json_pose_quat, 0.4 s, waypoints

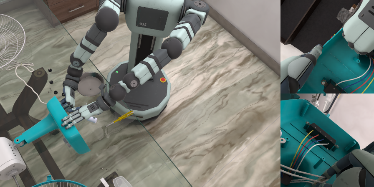R 629 -336 145, 73 -61 -30, 67 72 17, 0, tips 11 32 104, 14 46 106, 5 38 52, -8 37 46. L 658 -227 161, 33 -34 -88, -54 69 -47, 25, tips 47 -87 62, 22 -121 81, 4 -127 86, -15 -121 83. Camera 1059 -27 1133, -51 3 -86, -13 99 11
{"right": {"position": [0.629, -0.336, 0.145], "rotation": [0.571, 0.343, 0.731, -0.149], "gripper": 0.000, "thumb": [0.011, 0.032, 0.104], "index": [0.014, 0.046, 0.106], "middle": [0.005, 0.038, 0.052], "ring": [-0.008, 0.037, 0.046]}, "left": {"position": [0.658, -0.227, 0.161], "rotation": [0.103, -0.323, 0.914, -0.223], "gripper": 0.025, "thumb": [0.047, -0.087, 0.062], "index": [0.022, -0.121, 0.081], "middle": [0.004, -0.127, 0.086], "ring": [-0.015, -0.121, 0.083]}}

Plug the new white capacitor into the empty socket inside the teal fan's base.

{"right": {"position": [0.630, -0.336, 0.143], "rotation": [0.570, 0.342, 0.732, -0.150], "thumb": [0.018, 0.058, 0.091], "index": [0.020, 0.018, 0.090]}, "left": {"position": [0.656, -0.224, 0.145], "rotation": [0.089, -0.327, 0.919, -0.203], "gripper": 0.023, "thumb": [0.047, -0.087, 0.063], "index": [0.022, -0.118, 0.082], "ring": [-0.015, -0.109, 0.093]}}
